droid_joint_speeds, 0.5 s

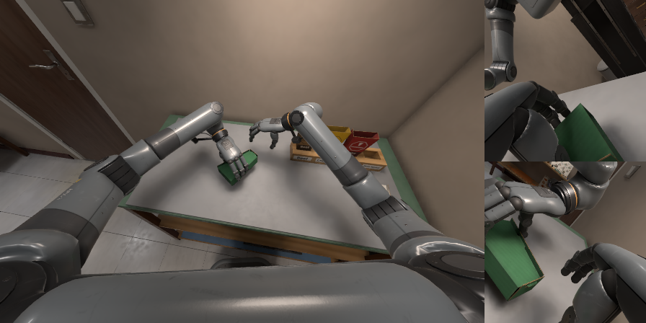R joints 27 36 -23 102 69 -67 -31, 592 -108 122, 8 16 -98, 41 89 18, 76, tips 17 0 124, 28 92 125, 6 93 125, -17 93 121. L joints 54 28 -52 73 113 -96 -99, 478 13 80, -22 -23 -95, 80 52 -31, 82, tips 16 17 118, 27 -86 126, 6 -77 126, -15 -76 121. Torso joints 666. Base. Camera 123 -3 631, 59 -2 -81, -4 -100 0

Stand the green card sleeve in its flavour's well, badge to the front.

[-0.09, 0.14, 0.14, 0.33, 0.00, -0.13, 0.26, 0.29, 0.000, 0.012, 0.001, -0.001, -0.007, 0.000, 0.000, 0.000, -0.001, 0.000, -0.004, 0.000, -0.21, 0.08, 0.20, -0.01, 0.46, 0.19, 0.85, 0.30, 0.000, 0.000, 0.000, 0.000, 0.000, 0.000, 0.000, 0.000, 0.000, 0.000, 0.000, 0.000, 0.001, 0.000, 0.000, 0.000]
